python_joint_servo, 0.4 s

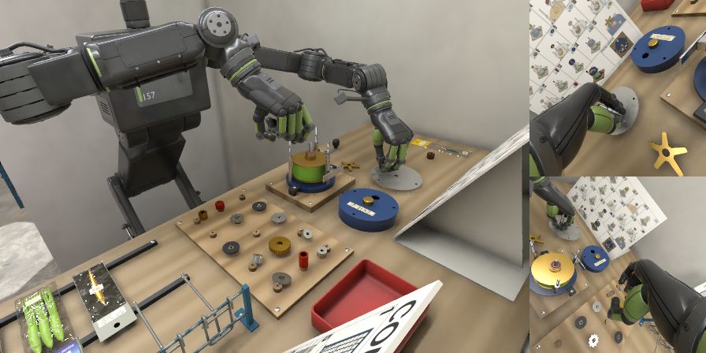R joints 95 20 -83 94 -113 74 -129, 533 25 173, 0 1 -100, 91 42 0, 16, tips 17 25 106, 17 69 108, 6 43 74, -10 40 66, -21 39 59. L joints 64 55 -63 84 69 -57 10, 590 325 29, -1 1 -100, -96 28 1, 0, tips 15 -40 124, 24 -53 125, 7 -57 126, -10 -40 61, -21 -39 55. Torso joints 358. Base. Camera 920 -343 408, -67 55 -49, 66 75 -7
right.servo_j([1.654, 0.349, -1.442, 1.634, -1.976, 1.290, -2.246])
right.gripper.move(0.016)
right.move_thumb(0.017, 0.025, 0.106)
right.move_index(0.017, 0.069, 0.108)
right.move_middle(0.006, 0.043, 0.074)
right.move_ring(-0.010, 0.040, 0.066)
right.move_little(-0.021, 0.039, 0.059)
left.servo_j([1.112, 0.966, -1.101, 1.465, 1.197, -1.000, 0.179])
left.gripper.move(0.000)
left.move_thumb(0.015, -0.040, 0.124)
left.move_index(0.024, -0.053, 0.125)
left.move_middle(0.007, -0.057, 0.126)
left.move_ring(-0.010, -0.040, 0.061)
left.move_little(-0.021, -0.039, 0.055)
torso.move(0.358)
base.move(0.000, 0.000, 0.000)

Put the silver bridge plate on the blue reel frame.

right.servo_j([1.653, 0.350, -1.442, 1.635, -1.978, 1.290, -2.245])
right.move_index(0.018, 0.069, 0.108)
right.move_middle(0.006, 0.044, 0.074)
right.move_ring(-0.010, 0.040, 0.065)
left.servo_j([1.145, 0.974, -1.114, 1.473, 1.212, -1.016, 0.185])
left.move_thumb(0.016, -0.047, 0.122)
left.move_index(0.023, -0.050, 0.124)
left.move_middle(0.006, -0.051, 0.123)
left.move_ring(-0.010, -0.041, 0.057)
left.move_little(-0.021, -0.041, 0.052)
